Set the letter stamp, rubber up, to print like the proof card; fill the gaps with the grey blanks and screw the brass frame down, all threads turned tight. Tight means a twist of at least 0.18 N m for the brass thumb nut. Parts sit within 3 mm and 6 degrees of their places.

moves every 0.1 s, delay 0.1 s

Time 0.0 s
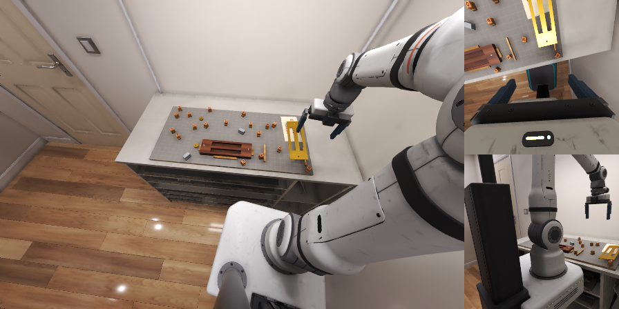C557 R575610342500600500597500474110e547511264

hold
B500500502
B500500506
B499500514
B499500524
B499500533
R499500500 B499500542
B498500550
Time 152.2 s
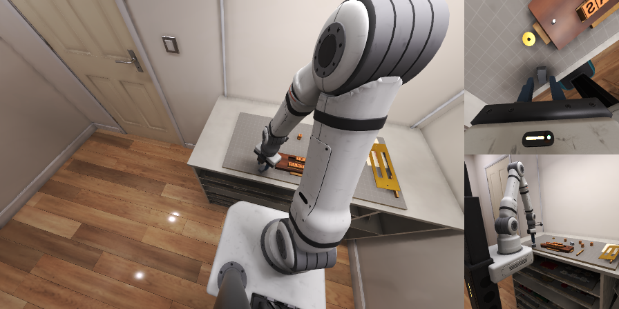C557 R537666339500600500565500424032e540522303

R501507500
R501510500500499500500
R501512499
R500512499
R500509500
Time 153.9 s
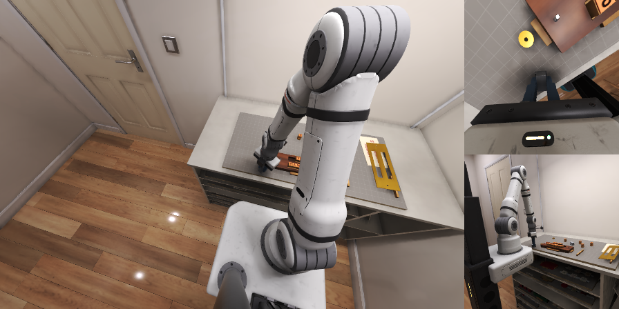C557 R537674339499600499565500424018e540526310

R500492500
R500486499
R501481499
R504477500500501499500
R509476500500503499500
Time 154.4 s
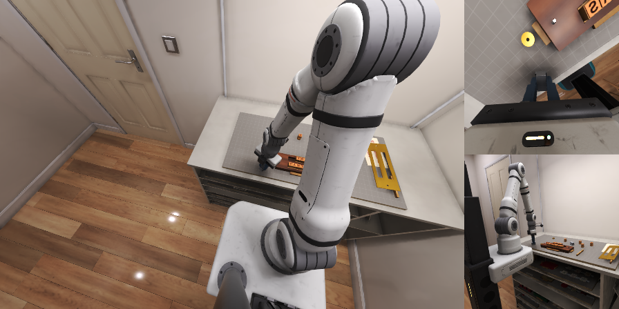C557 R538666338500600500565500424018e541522302

R521480501500508500500
R536486503500514500500
R551493504500520500500
R560497505500524500500
R566500504500526500500
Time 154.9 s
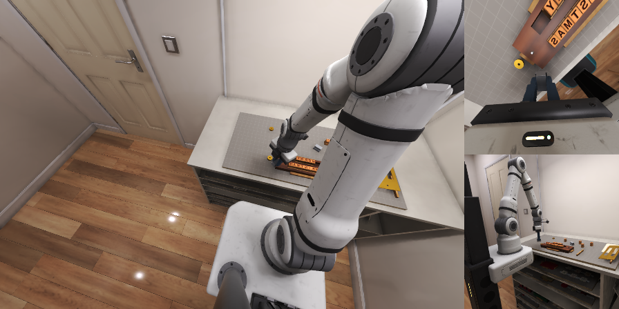C557 R558659340499600500541501409018e551519296

R568500504500527499500
R569501504499527499500
R568500505499527499500
R565501504500526499500
R558501504500523499500
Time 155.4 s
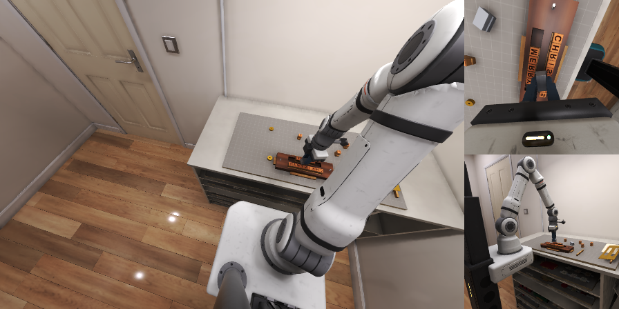C557 R590659342498600500499500400018e565522297

R545505503500518499500
R531509502500512499500
R517512501500506499500
R506512501
R501511500500501500500
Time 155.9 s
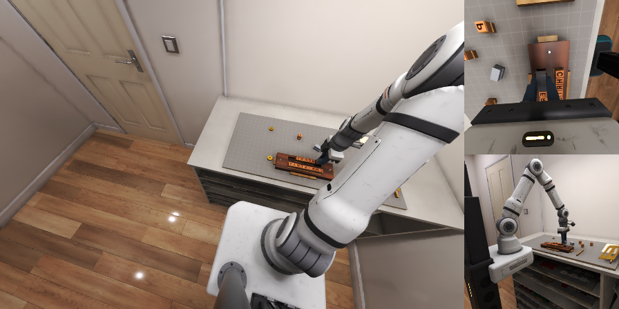C557 R607664343499600500475500403018e577528301

R500507500
R500504500
R500502500
hold
hold
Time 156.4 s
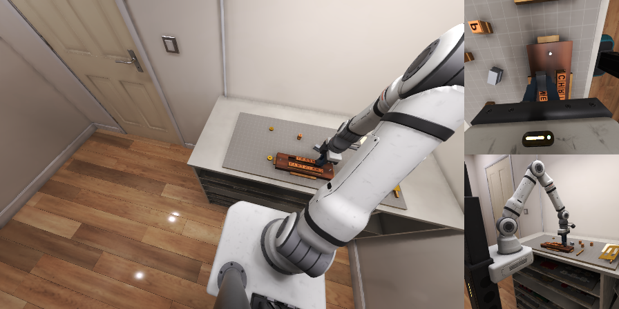C557 R607666343499600500474500403018e579529303

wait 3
R499500500
R498501500
R497502500
R498503500
R499503500
R500504500
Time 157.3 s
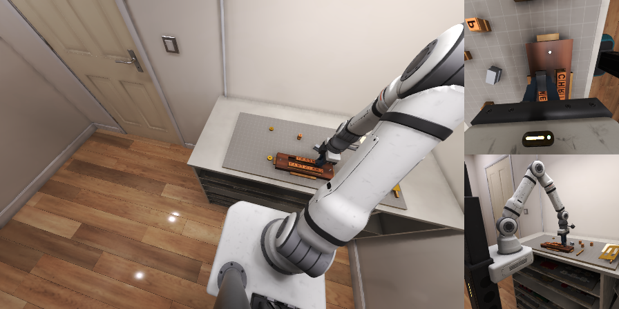C557 R607667343499600500474500403018e579530304

R500505500
R500505500
R500505500
R500505500
R500504500
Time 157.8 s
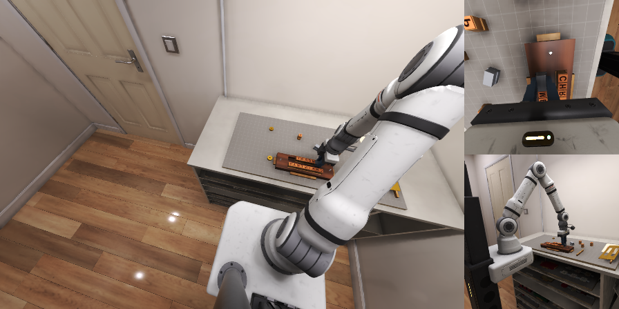C557 R607670343499600500474500403018e580531305

hold
hold
R500500500500500500510
R500500500500500500508
hold
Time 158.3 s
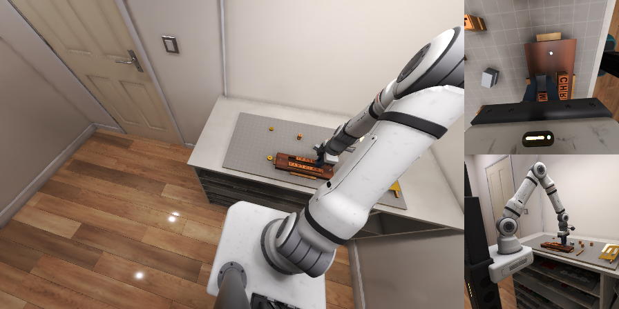C557 R607671343499600500474500403023e580531306

hold
R500499500
R500497500
R500494500
R500489500
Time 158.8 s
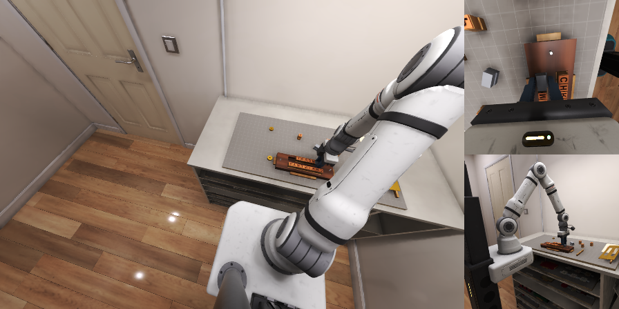C557 R607670343499600500474500403026e579531305

R500486501500501500506
R503486507500504500500
R506487516500508500500
R510492530500516500500
R514497541500522500500
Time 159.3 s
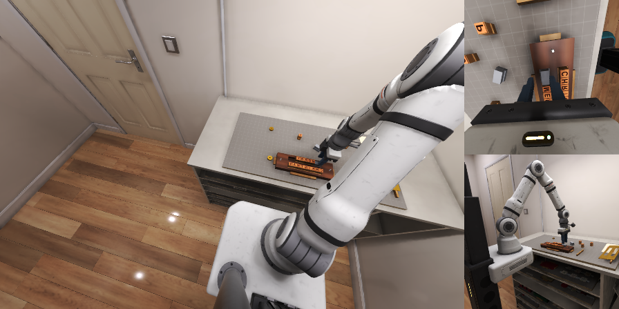C557 R608663348499600500466500406032e578530305

R517501547500525500500
R517502546500525500500
R512505535500519499500
R507507522500512499500
R503506510500506500500
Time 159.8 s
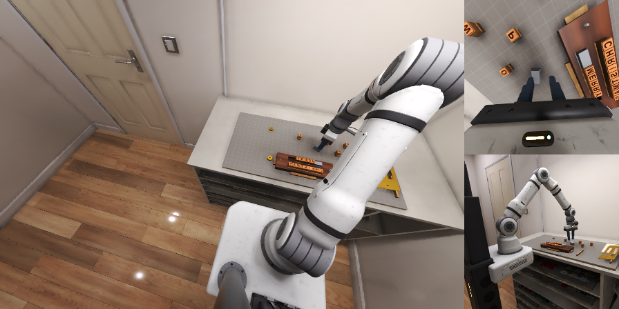C557 R616665369500600499433499426032e582539315

R502504503
R501503500
hold
hold
hold
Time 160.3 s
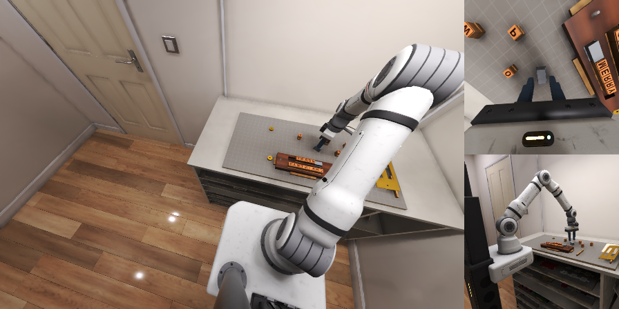C557 R617667371499600499430499429032e582541316

hold
R500502500
R500504500
R500508500
R500511499
R500512499
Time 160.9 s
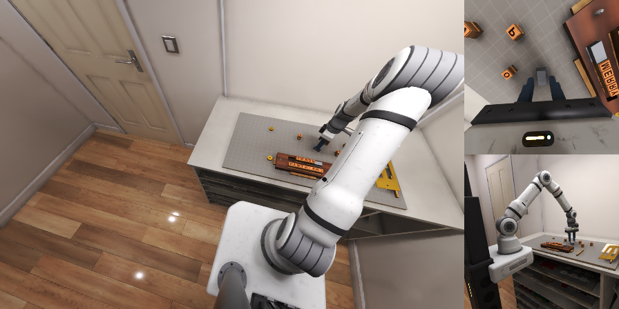C557 R617670370499600499430499428032e583542318

R500511499
R500509500
R500506500
hold
R500500499
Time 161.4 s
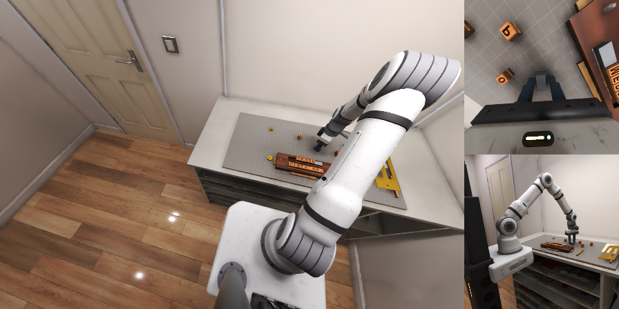C557 R617674370499600499430499428032e584545319

R500500499501500500468
hold
hold
hold
hold
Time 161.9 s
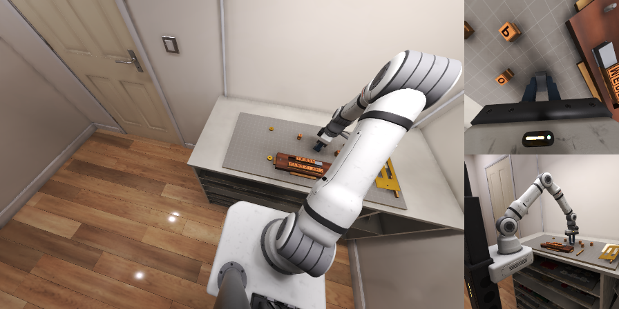C557 R617674370499600500430500429018e585544319

hold
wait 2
R500496500
R500492500
R500485500
R499480499500499500500
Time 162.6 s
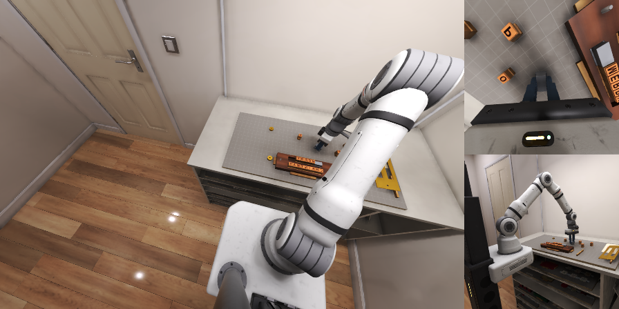C557 R617671370499600500430500428018e584543318

R496476498499498500500
R490476495499496500500
R477481489500492500500
R463487483500487500500
R449492477500483500500
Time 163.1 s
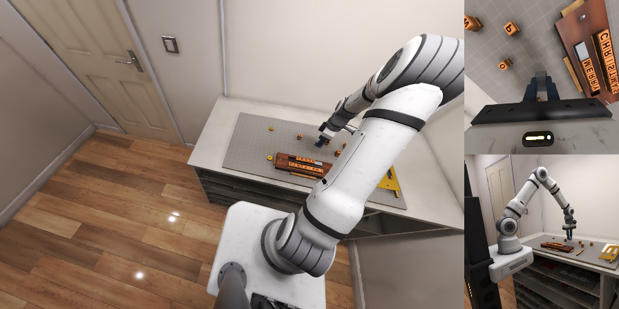C557 R607660366500600500439500421018e576533311

R442497474500480500500
R441500473500479501500
R445501474500480501500
R457503480500485501500
R470506486499490501500
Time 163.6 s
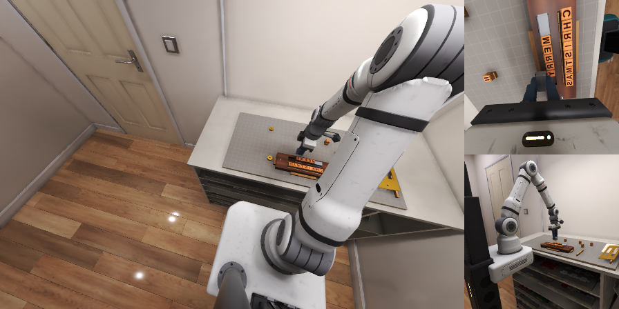C557 R580660353500600501469501405018e562524304

R484511493499494501500
R493513498
R498511499
R500507500
R501504500
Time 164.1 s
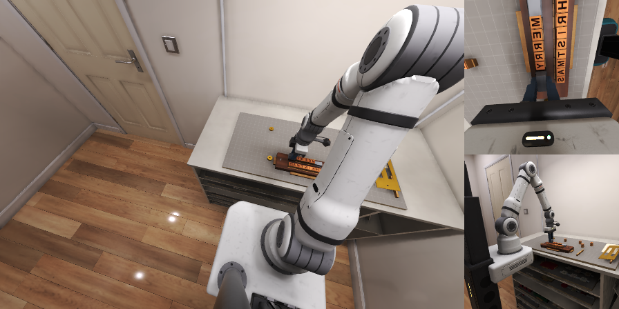C557 R575665351499600500474499403018e561526307

hold
hold
hold
R500500500
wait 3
R501501499
R502503499
R503503499
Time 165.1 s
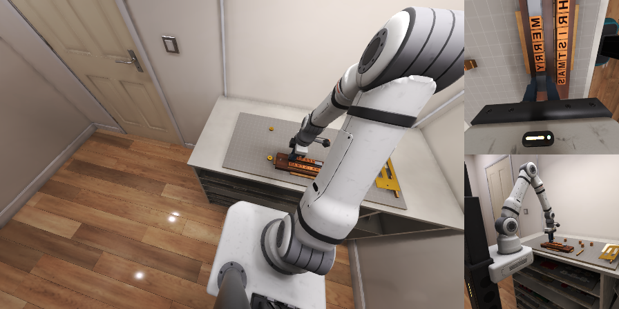C557 R576667351499600500474499403018e562527308

R502503500
R501503500
R500504500
R500505500
R500505500
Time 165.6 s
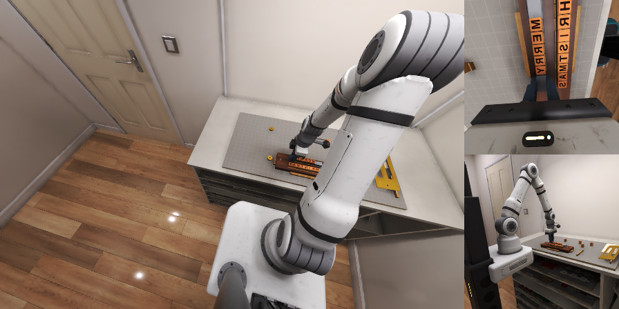C557 R576668351499600500474499403018e562528309

R500505500
R500505500
R500504500
hold
hold
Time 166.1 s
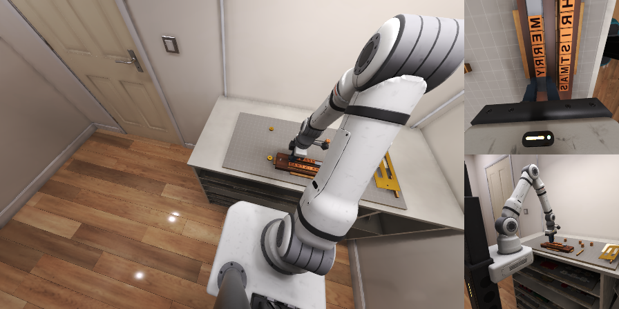C557 R576671351499600500474499403018e563529311

R500500500500500500510
R500500500500500500508
hold
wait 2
R500497500
R500493500
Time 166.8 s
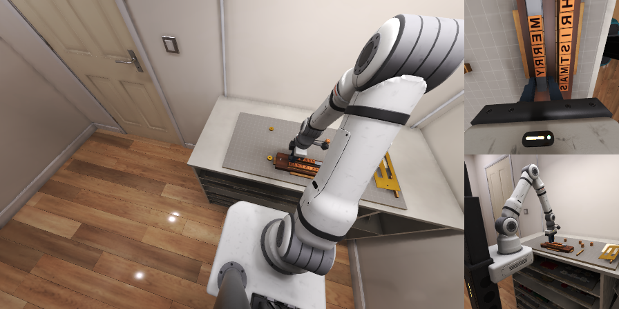C557 R576671351499600500474499403026e563529311

R500487499500500499500
R500483499500500499540
R502480499500499499540
R506481500500497499540
R518486498499493499540
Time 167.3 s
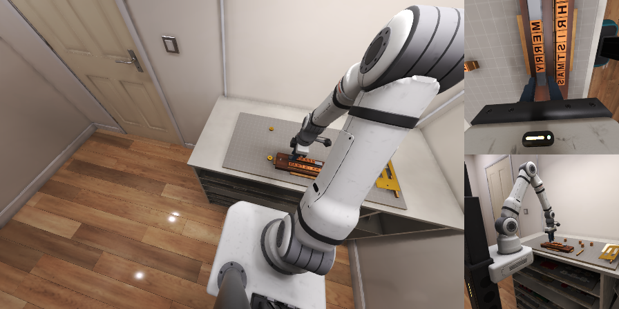C557 R577663351501600500475500403032e561525304

R531492497499488499540
R548496496499482499540
R560499494499477498540
R566500493498474498536
R568500493498472498500
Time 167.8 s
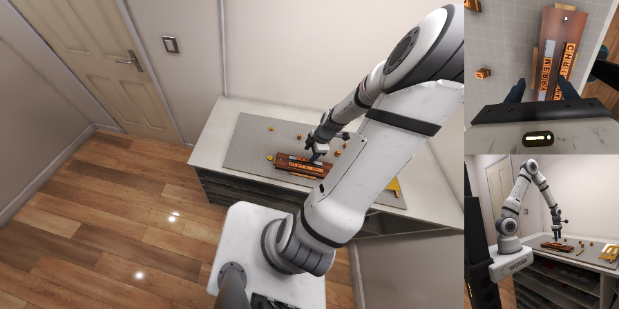C557 R599660349503600499505499400077e572526302

R569500493498472497500
R570500493497472497500
R570500493497472498500
R570500494497472498500
R570500494497473498500
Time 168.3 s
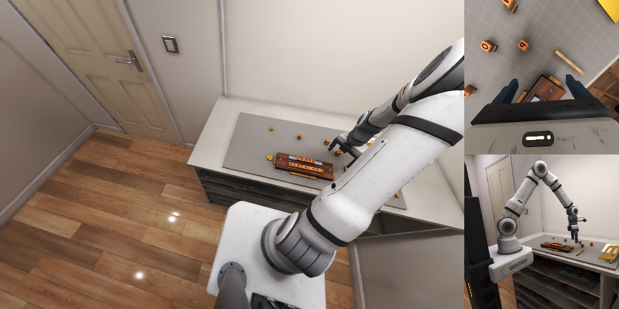C557 R635660345506600497553494416099e589534301

R570500494497473498500
R570500493496473498500
R569501493496473498500
R564504494497474498500
R558508495497476498500
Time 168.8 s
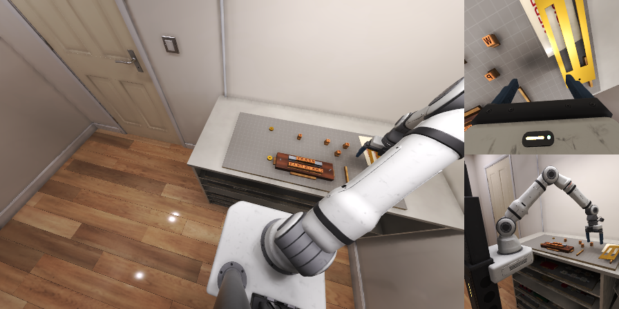C557 R671660342510599496587489451099e607547300

R544512496497482499500
R529513498498489499500
R514511499499494499500
R506507500
R501504500
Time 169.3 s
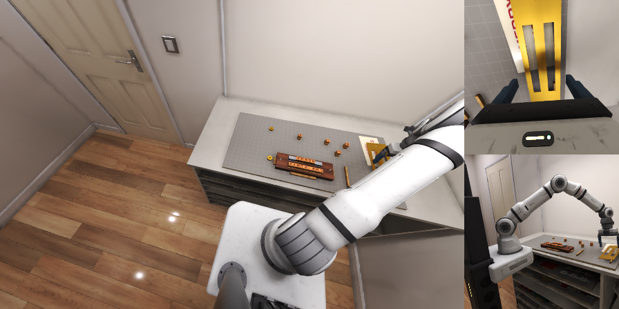C557 R688666340512599495596487474099e615557301

R500502501500500499500
hold
R500500500
hold
hold
hold
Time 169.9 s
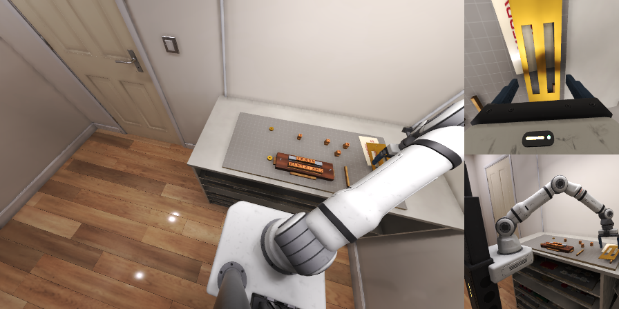C557 R688667340513599495596486474099e615557301

R500501501
R501503503
R503505506
R504507508501500500500
R504510509
R504511509501500501500
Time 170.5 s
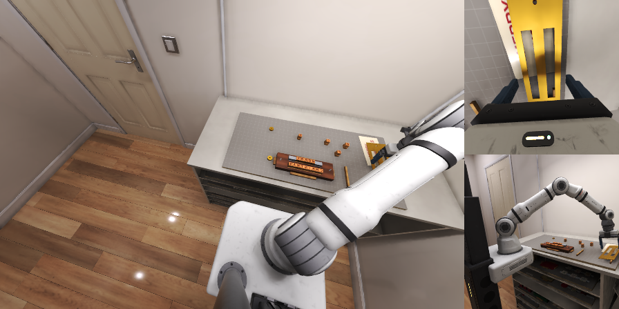C557 R690670343513599496596486474099e617561303

R504511507
R503510504
R502508502501500500500
R501506501
R501504499
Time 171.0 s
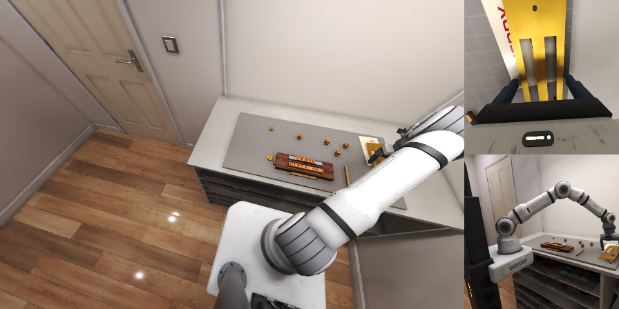C557 R691675345512599497596487474099e619565305

R500503499
hold
hold
hold
R500502499499500500460
R500502499499500500460
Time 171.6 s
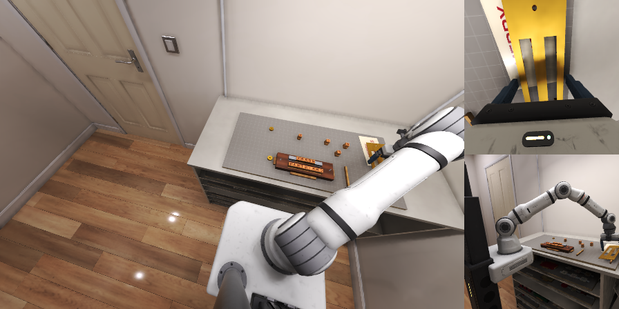C557 R691675345511599497596488474099e619566305

R500502499500500499460
R501502499500500499460
R501502499499500499490
R501502499499500499490
R500502499500500499490
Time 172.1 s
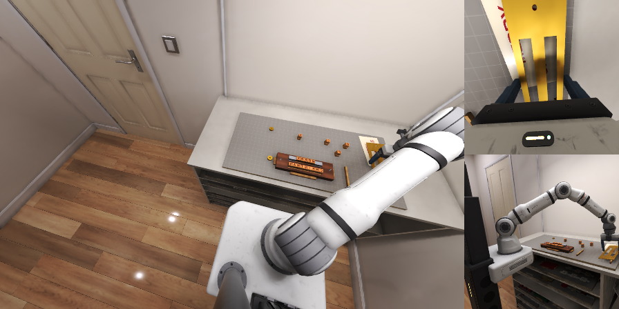C557 R691675345512599497596488474090e619566305

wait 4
R500498499
R500494499
R501485500500500500500
R500476501
R497471500500501500500
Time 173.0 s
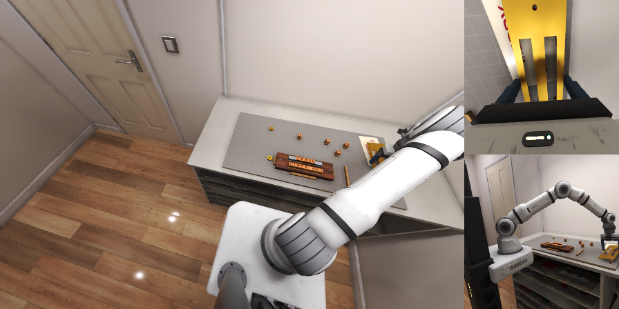C557 R691671345512599497596488474090e618563304

R491470499500504501500
R481474499501509501500
R469481499502513501500
R456489498502518500500
R448494498503522501500
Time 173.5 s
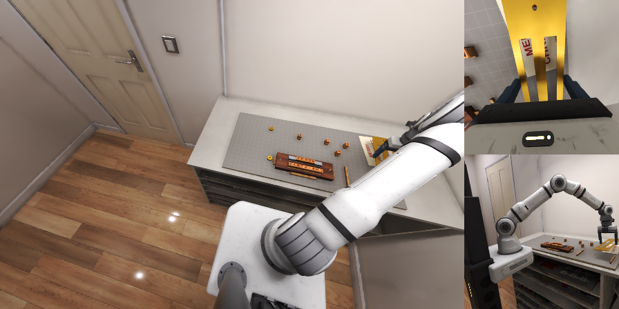C557 R682660345510599497591490459090e609550302

R443497498503524501500
R442498498503525501500
R442499498502525502500
R442499498502525502500
R443499498502525502500
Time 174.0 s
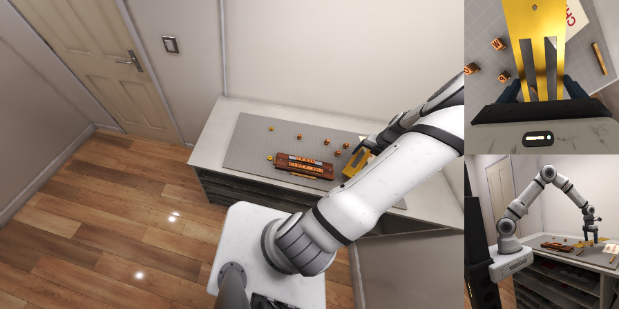C557 R652659344508600498563494423090e594536300

R442498498502525502500
R442498498502525502500
R442498498502525502500
R442499498502525502500
R442499498502525502500
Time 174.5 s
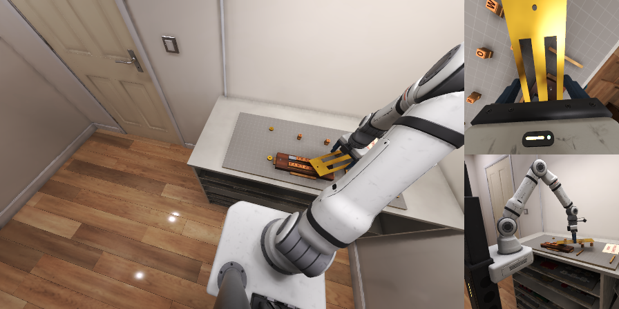C557 R621659343505600499522498402090e579528299

R444499498501525502500
R446499498501523502500
R454501499501520502500
R464503499501515502500
R479506500500509502500
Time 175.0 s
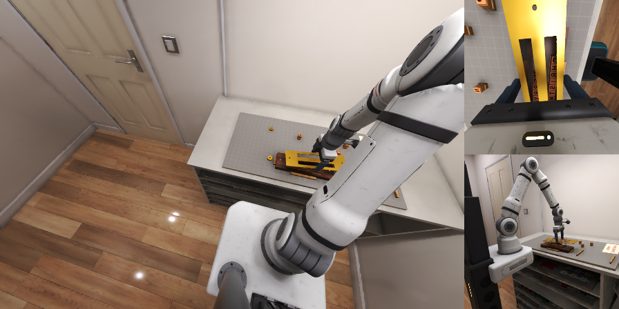C557 R595660342502600500481500402090e568523298

R490508500500505501500
R496508500500502501500
R499506500
R500502500
R500500500
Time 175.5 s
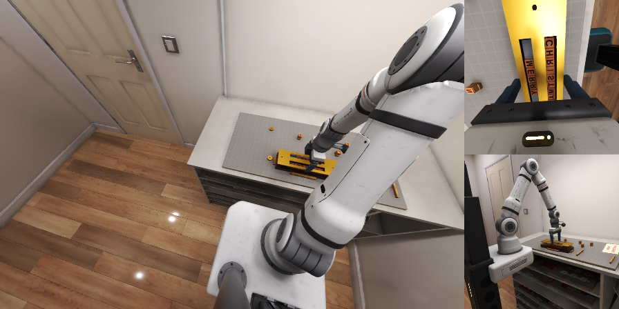C557 R590664342500600499474499403090e568525301

hold
R500499500
hold
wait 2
R500499500501500500500
R500500500
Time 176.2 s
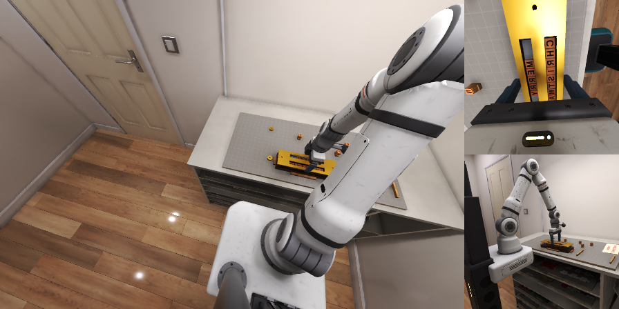C557 R590665342500600500474500403090e568525302

R500502500501500500500
R500503500
R500504500
R500503500
R500503500
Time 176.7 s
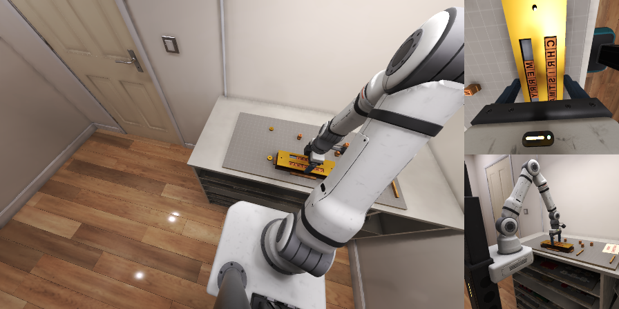C557 R590667342500600501474501403090e569526303

R500503500
R500503499
R500503500
R499503500
R500503500
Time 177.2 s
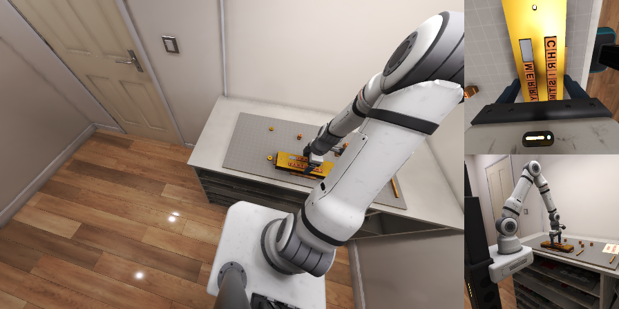C557 R590669342500600501474501403090e570527305

R500503500
R500503500
R500502500
hold
hold
R500499500
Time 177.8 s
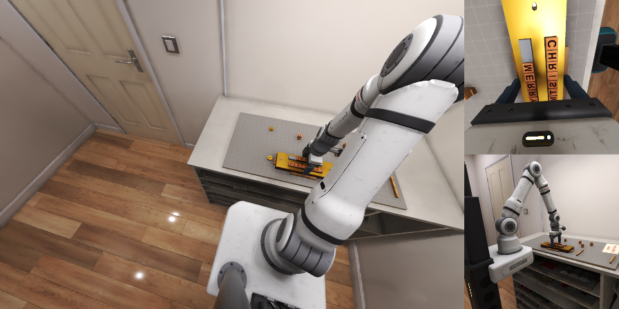C557 R590671342500600501474501403090e571528306

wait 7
R500500500500500500510
R500500500500500500508
hold
hold
hold
R500498499
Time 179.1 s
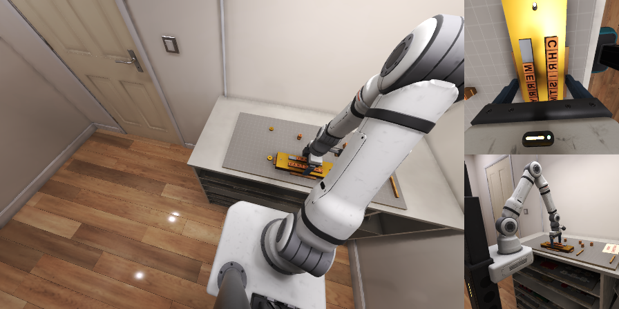C557 R590671342500600501474501403098e571528306

R500496499
R500490499
R499486500500498500500
R497485501500494500500
R493487502500488500460
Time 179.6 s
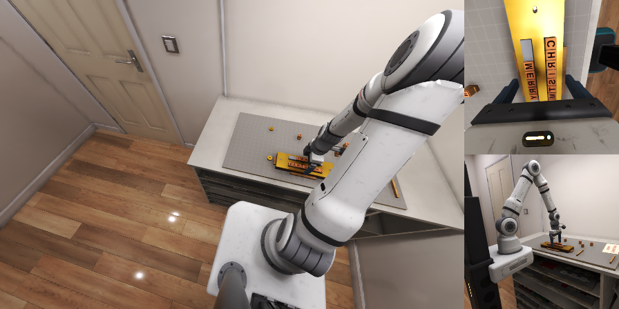C557 R590666342500600501477501403098e569525302

R487491505500477500460
R481495506500465500460
R476498508500455500460
R473499509499449499460
R471500509499447499468
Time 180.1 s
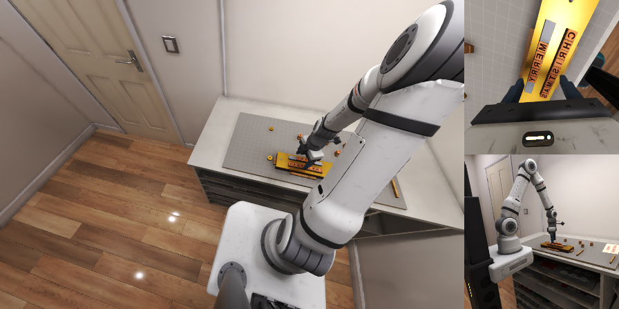C557 R581663345500600501534501406065e562524302

R470500509500446500500
R471500509500445501500
R471500509500445500500
R470500509500445500500
R470500509500445500500
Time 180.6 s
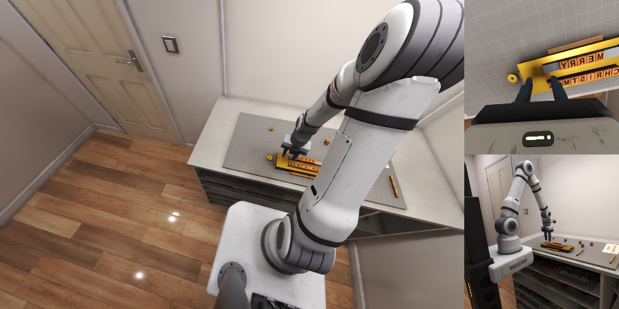C557 R565663350500600500597500477038e554524305

R471500509500446500500
R473501509500449500500
R477503508500456500500
R482505506500465500500
R488508504500478500500
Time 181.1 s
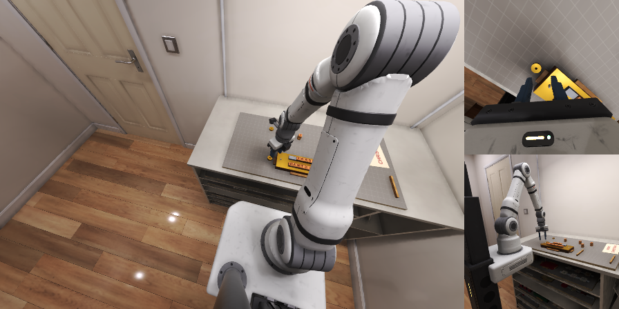C557 R552664355500600500579500561038e548525308

R493510502500489500500
R498509501500496500500
R500506500
hold
R500501500
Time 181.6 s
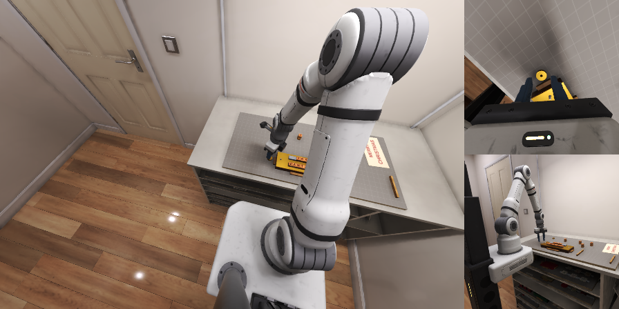C557 R549668356500600500568500573038e547527312

hold
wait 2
R500502500
R500505500
R500509500
R500512499
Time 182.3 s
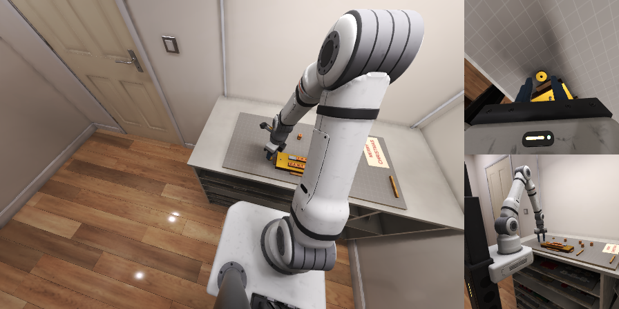C557 R549670356500600500569500573038e547529313

R500514499
R500514500
R500511500
R500506500
R500502500
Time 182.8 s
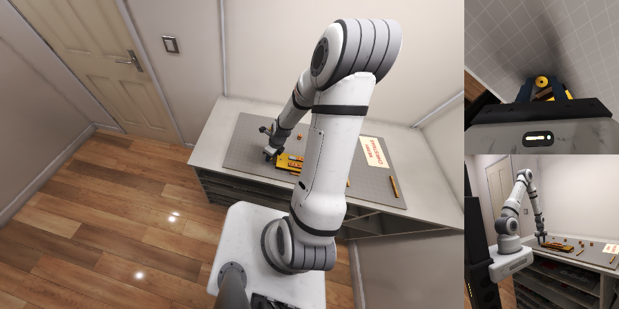C557 R549676355500600500569500573038e547532318

hold
R500500500500499501462
hold
R500500499500500500500
hold
